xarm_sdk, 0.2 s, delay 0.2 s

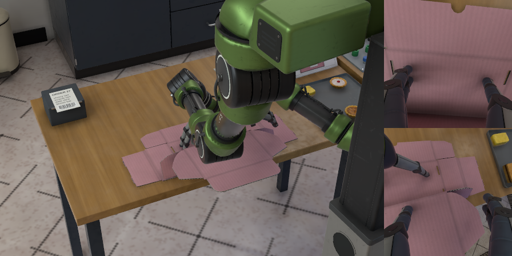R 482 -70 900, 30 -33 -89, -28 -93 24, 126, tips 0 -77 145, 12 74 147, -12 74 147. L 597 17 816, 1 1 -100, -12 -99 -1, 126, tips 0 76 145, 12 -74 147, -12 -74 147. Base. Camera -666 764 2009, 69 -38 -62, -49 -87 -1
right.set_servo_cartesian([482.3, -70.1, 899.8, 164.7, -21.9, -11.3])
right.set_gripper_position(850)
right.move_thumb(0.0, -77.0, 144.6)
right.move_index(11.5, 73.7, 146.7)
right.move_middle(-11.5, 73.7, 146.7)
left.set_servo_cartesian([597.0, 16.8, 815.8, -179.6, -0.4, -6.6])
left.set_gripper_position(850)
left.move_thumb(0.0, 75.7, 145.1)
left.move_index(11.5, -74.1, 146.6)
left.move_middle(-11.5, -74.3, 146.7)
base.move(0.0, 0.0, 0.0)

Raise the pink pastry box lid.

right.set_servo_cartesian([450.4, -23.7, 912.8, 178.1, -15.1, -13.3])
right.move_thumb(0.0, -73.1, 146.4)
right.move_index(11.5, 73.6, 146.8)
right.move_middle(-11.5, 73.6, 146.8)
left.set_servo_cartesian([616.1, 25.5, 839.4, -179.0, -0.3, -4.0])
left.set_gripper_position(801)
left.move_thumb(0.0, 70.3, 147.9)
left.move_index(11.5, -69.5, 148.2)
left.move_middle(-11.5, -66.9, 148.7)
base.move(0.1, 0.0, 0.0)
